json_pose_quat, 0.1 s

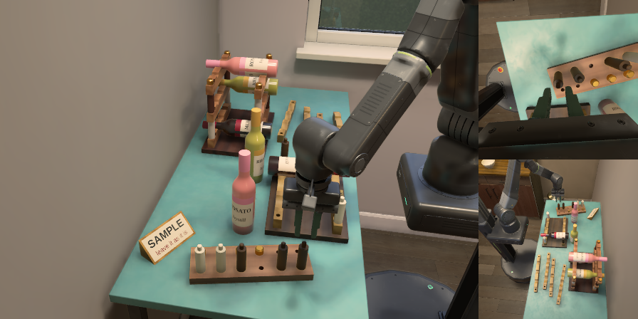R 428 304 134, 0 0 -100, 100 5 0, 24. Base. Camera 452 985 757, 15 -82 -55, -98 -19 1
{"arm": {"position": [0.428, 0.304, 0.134], "rotation": [0.001, -0.691, -0.723, -0.002], "gripper": 0.024}, "base": [0.000, 0.000, 0.000]}

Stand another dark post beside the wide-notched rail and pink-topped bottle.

{"arm": {"position": [0.428, 0.303, 0.112], "rotation": [0.001, -0.691, -0.723, -0.001]}}
